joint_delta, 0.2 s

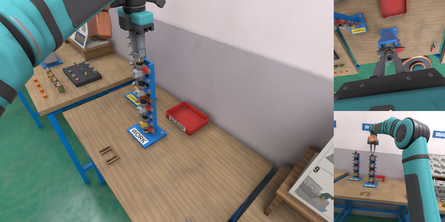R joints -37 16 64 0 99 -153, 660 448 386, 0 0 -100, 16 -99 0, 23. Base. Camera 406 -83 633, 43 63 -65, 82 -57 0

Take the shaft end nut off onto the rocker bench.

R499500500498500481477 B500500500
